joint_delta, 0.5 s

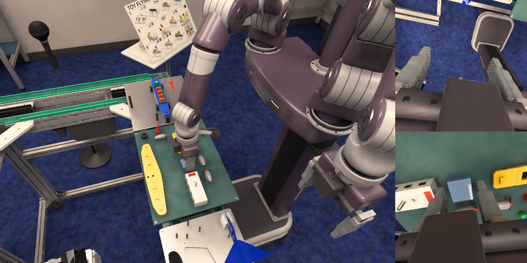R joints -34 52 24 80 1 25 34, 417 50 975, -1 0 -100, -1 -100 0, 50. L joints 48 1 13 123 0 43 -48, 252 400 1234, 0 0 -100, 0 -100 0, 94. Torso joints 906. Base. Camera 563 522 1685, -23 -62 -75, -95 32 3

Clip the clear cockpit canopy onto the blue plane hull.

R500515502490500492500500 B500500500
